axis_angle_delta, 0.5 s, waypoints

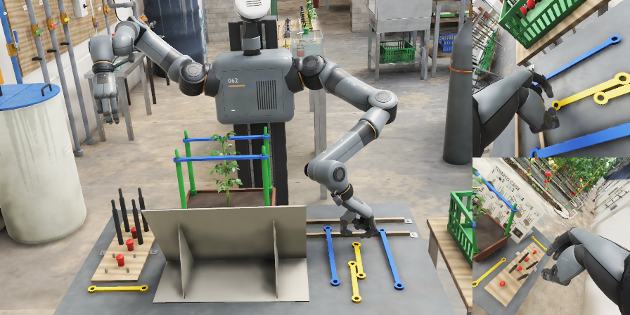R 436 -409 406, -2 1 -100, 99 17 -2, 29, tips 17 24 123, 26 70 125, 6 70 124, -13 40 67. L 569 310 39, 3 -18 -98, 16 -97 18, 10, tips 17 -28 108, 26 -65 109, 6 -44 74, -13 -40 66. Base. Camera 1913 137 910, -91 -11 -40, -9 99 -8

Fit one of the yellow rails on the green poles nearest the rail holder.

right position: 0.0 0.0 0.0; rotation: -0.92 0.40 -0.03 0.1; gripper: 3.0; thumb: 0.0 0.0 -0.1; index: 0.0 0.0 0.0; middle: 0.0 0.0 0.0; ring: 0.0 0.1 -0.1
left position: 4.2 0.4 -0.5; rotation: 0.98 0.18 0.05 9.1; gripper: 1.4; thumb: 0.0 0.3 0.0; index: 0.0 -0.3 0.0; middle: 0.0 0.0 0.0; ring: 0.0 0.0 0.0
base: 0.0 0.0 0.0
